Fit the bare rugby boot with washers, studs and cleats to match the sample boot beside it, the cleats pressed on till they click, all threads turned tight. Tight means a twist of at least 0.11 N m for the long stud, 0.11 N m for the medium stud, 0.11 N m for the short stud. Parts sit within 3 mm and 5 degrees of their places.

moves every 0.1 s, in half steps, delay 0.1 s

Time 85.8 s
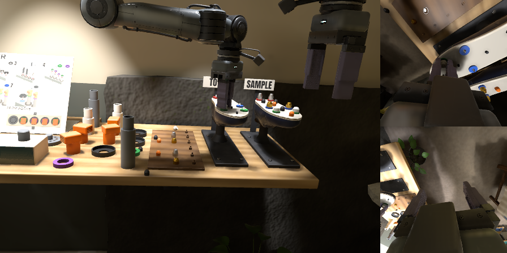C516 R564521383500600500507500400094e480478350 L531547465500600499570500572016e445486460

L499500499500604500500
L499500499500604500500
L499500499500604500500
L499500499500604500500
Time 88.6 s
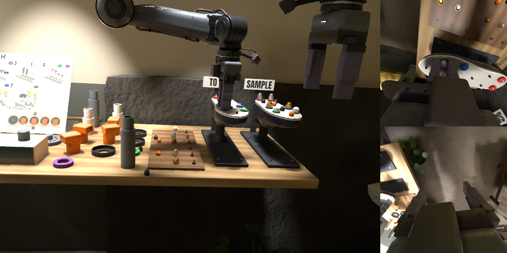C516 R564521383500600500507500400094e480478350 L531548465500600500483500599026e452485464

L501498501500494500500
L500498500500466500500
L501500499500434500500
L500500500500412500500
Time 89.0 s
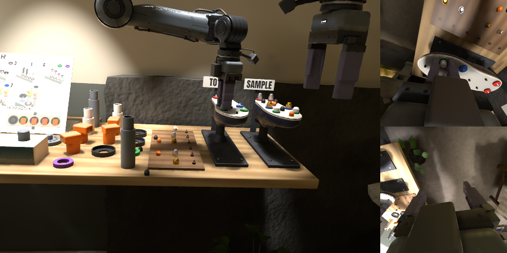C516 R564521383500600500507500400094e480478350 L531548465500600500465500594023e451485463

L500500500500400500500
L499500499501396499500
L500500500501396499500
L499500501500396500500
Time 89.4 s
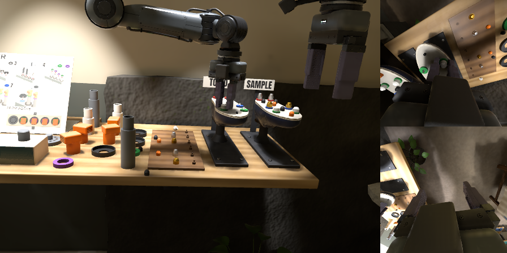C516 R564521383500600500507500400094e480478350 L531548464500600500410500543023e446486461

L500500500500396500500
L500500500500396500500
L501500501500396500500
L500500500500394500500
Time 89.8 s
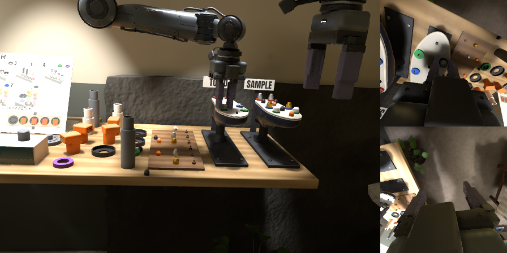C516 R564521383500600500507500400094e480478350 L531548465500600500406500465023e442486460

L500500500501394499500
L500500500501396501500
L500500500500396500500
L501500499500396500500
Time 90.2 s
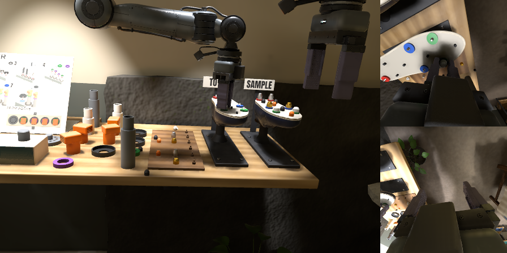C516 R564521383500600500507500400094e480478350 L531548465499600500462500408023e441486460

L497500500500396500500
L500500500500396500500
L500500500500396500500
L501500499500396500500
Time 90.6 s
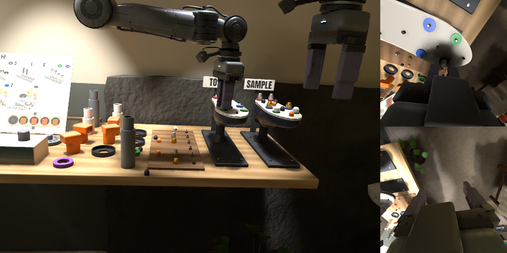C516 R564521383500600500507500400094e480478350 L531548465500600500541500409023e441486460

L500500500501396501500
L500500500501396501500
L501500501500396500500
L500500500500396500500e527498493
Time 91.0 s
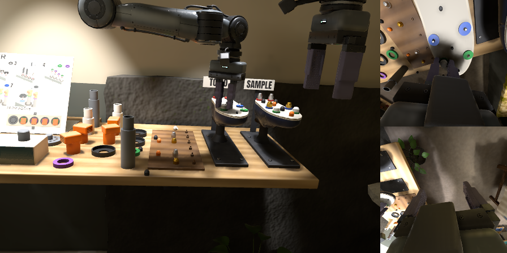C516 R564521383500600500507500400094e480478350 L531548465500600500594500466023e444486460

L500500500500396500500
L501500499500396500500
L500500500500396500500
L500500500501396501500e514498497
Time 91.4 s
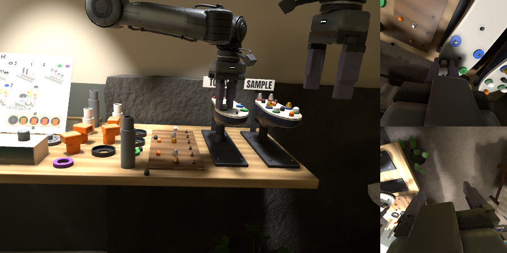C516 R564521383500600500507500400094e480478350 L531548464500600499593500536023e449486458

L499500501501396501500e503500503
L499500501500396500500e497502503
L501500501500398500500e500502500
L500500500500406500500e500500500
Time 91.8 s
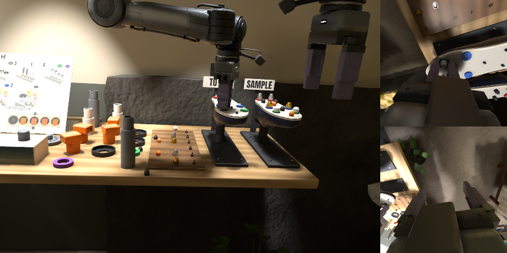C516 R564521383500600500507500400094e480478350 L531548464500600500529500596023e451485458

L500500500500422500500e497500500
L500500500500454500500
hold
L500500500500498500500
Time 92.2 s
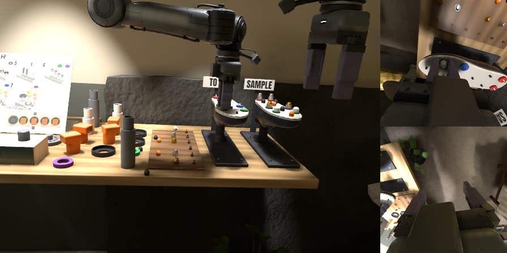C516 R564521383500600500507500400094e480478350 L531548465500600500483500598023e451485458

L500500500500500500485
hold
hold
hold
hold
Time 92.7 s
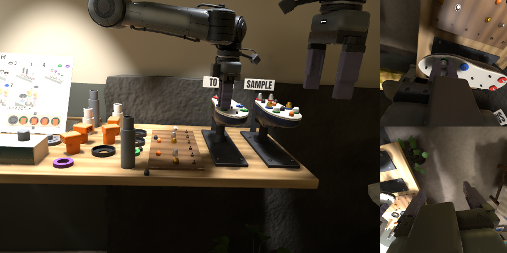C516 R564521383500600500507500400094e480478350 L531548465500600500482500598017e451485458

hold
L500500500500534500500
L500500500500568500500
L500500500500586500500
L500500500500598500500
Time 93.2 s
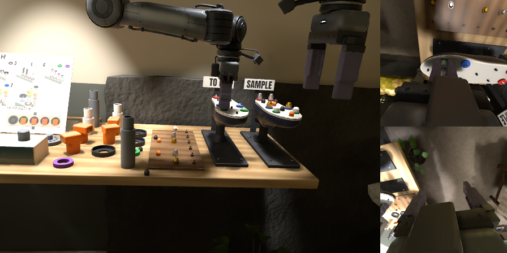C516 R564521383500600500507500400094e480478350 L531548465501600500508500600016e449486458

L500500500500602500500
L500500500500604500500
L500500500500604500500
L499500499500602500500
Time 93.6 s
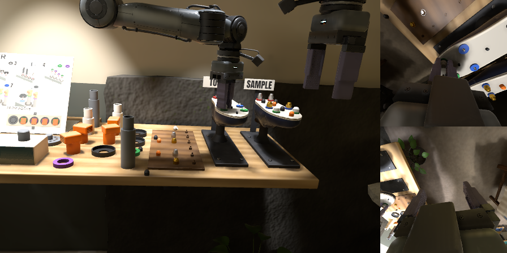C516 R564521383500600500507500400094e480478350 L531548465500600499575500566016e445486460

L499500499500602500500
L499500499500602500500
L499500499500602500500
L499500499500602500500
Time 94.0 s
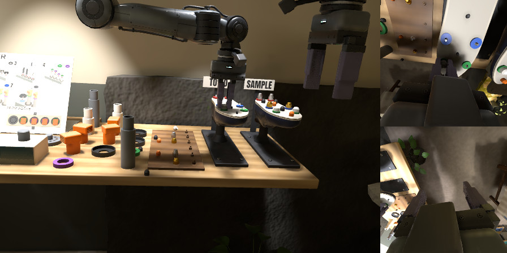C516 R564521383500600500507500400094e480478350 L531548465500600500600500492016e442486460

L499500499500602500500
L499500499500602500500
L499502499500602500500
L499502499500602500500
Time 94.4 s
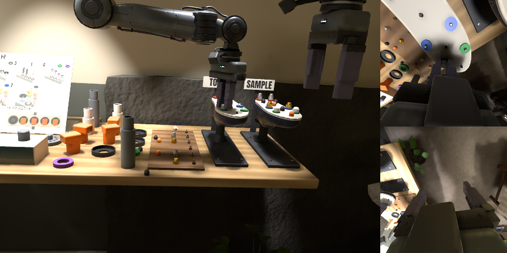C516 R564521383500600500507500400094e480478350 L531548465500600500572500430016e441487460

L499502499501602501500
L499502499501602501500
L499502499500602500500
L497502500500602500500
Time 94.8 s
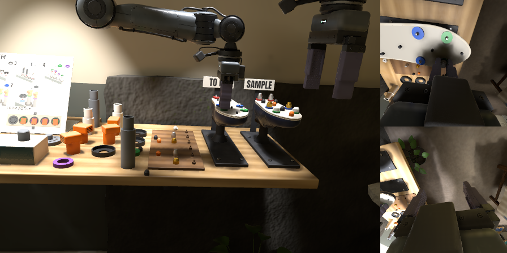C516 R564521383500600500507500400094e480478350 L531548465500600500491500400016e442486460

L497502500501602499500
L499502501501602499500e521498510
L500502500501602501500
L500502500501602501500
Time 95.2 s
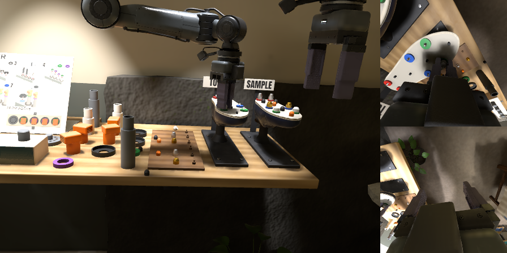C516 R564521383500600500507500400094e480478350 L531548465500600500423500437016e445486461

L500502500500604500500
L500502500500602500500
L500502500500592500500e511496514
L500502500500576500500
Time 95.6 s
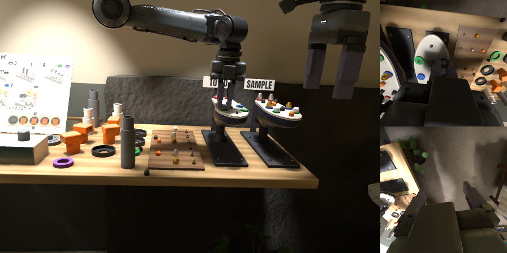C516 R564521383500600500507500400094e480478350 L531548465500600500401500511016e450486463

L500502500500544500500e500500506
hold
hold
hold
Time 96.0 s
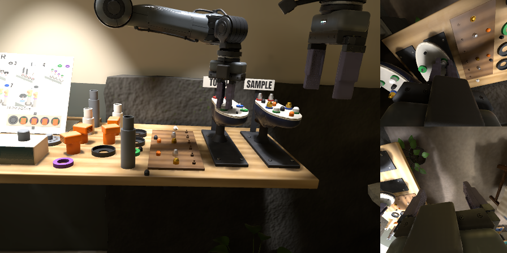C516 R564521383500600500507500400094e480478350 L531548465500600500411500546016e451485464

L500502500500516500500
L500502500500534500500e499502501
L500502500499540499500
L500502500499540499500e499500504
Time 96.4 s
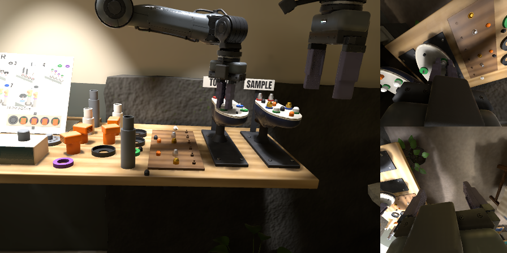C516 R564521383500600500507500400094e480478350 L531548465500600500418500558016e451485463

L500502500500540500500e496500501
L500502500500538500500
L500502500500528500500
L500500500500490500500
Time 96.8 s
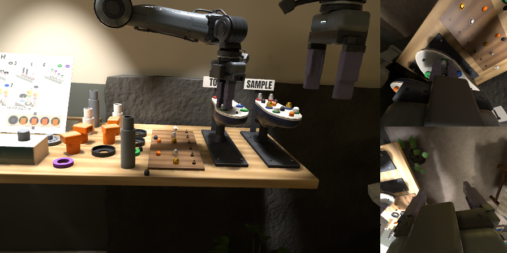C516 R564521383500600500507500400094e480478350 L531548465500600500440500580016e451485464

hold
hold
hold
hold
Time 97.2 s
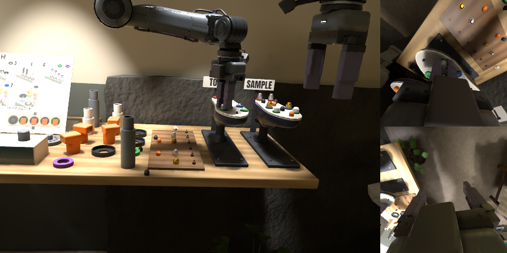C516 R564521383500600500507500400094e480478350 L531548465500600500437500578016e451485463

L500500500500530500500e500500500
L500500500500560500500e500500500
L500500500500572500500e500500500
L500500500500574500500e500500500
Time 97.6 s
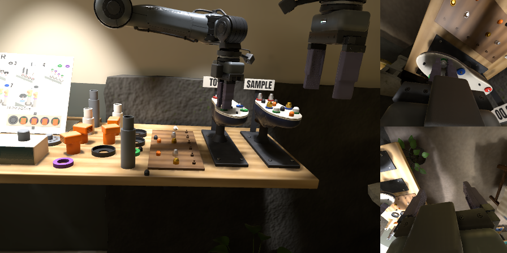C516 R564521383500600500507500400094e480478350 L531548465500600500461500592016e451485463

L500500500500574500500e501500501
L500500500500570500510e501500501
L500500500500544500507
L501500499500516500500
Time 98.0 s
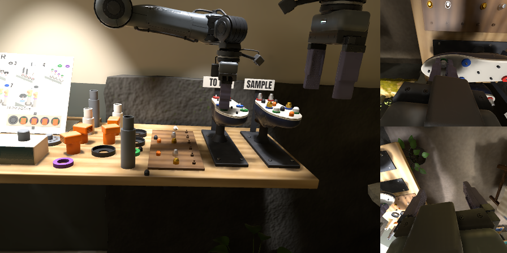C516 R564521383500600500507500400094e480478350 L531548465500600500512500599017e451485463

hold
L500498500
L500486500
L497474500500498500500e492502458
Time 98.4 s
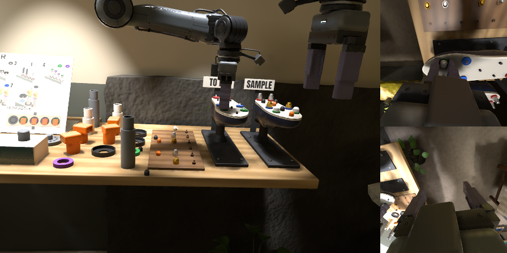C516 R564521383500600500507500400094e480478350 L531547465500600500515500599024e451485463

L486468497500480500500
L469472500500458500500
L462494501500438500500
L462518501500422500500
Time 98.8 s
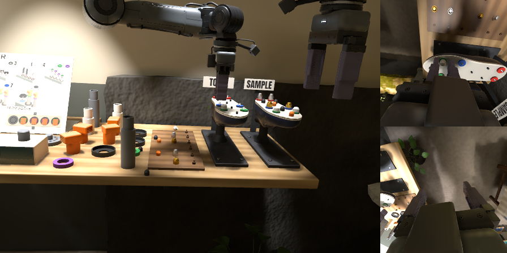C516 R564521383500600500507500400094e480478350 L526541464501600500492500600024e447486453

L465528501500416500500
L469528500500416500503
L473528498500416500500
L473528498500416500500
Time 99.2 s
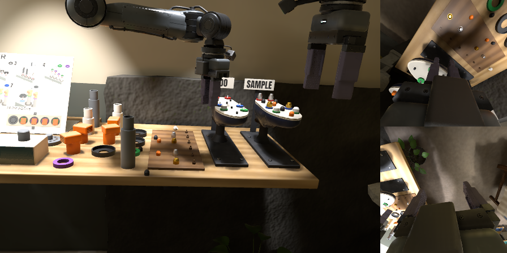C516 R564521383500600500507500400094e480478350 L519547465500600500434500575024e435487457

L475528500500416500500
L476528498500414500500
L477526500500414500500
L477526500500416500500
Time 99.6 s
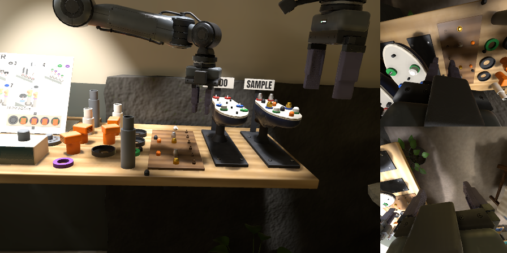C516 R564521383500600500507500400094e480478350 L513553464500600500402500519027e427486461

L477526500500416500500
L477528500500416500500
L477528500500416500500
L477528500500416500500
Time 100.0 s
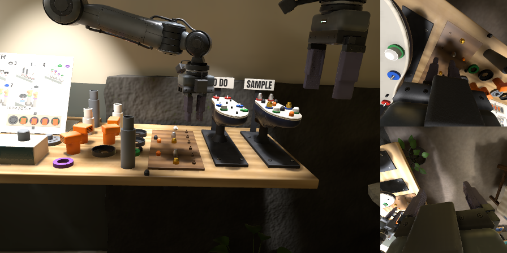C516 R564521383500600500507500400094e480478350 L508560465500600500411500455027e421485461

L477528500500414500500
L477528500500414500500
L476532498500416500500e492496469
L476534498501418501500e497496460
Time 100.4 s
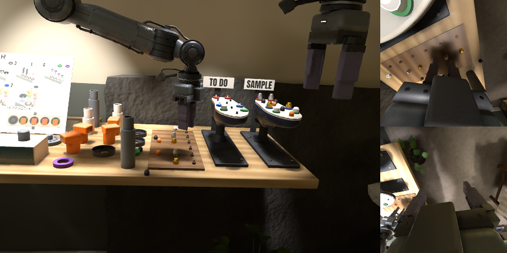C516 R564521383500600500507500400094e480478350 L503566465500600499458500409027e417484457

L477534500501420501500e502498456
L479536501501424499500
L483534500501436499500
L487532499500450500500
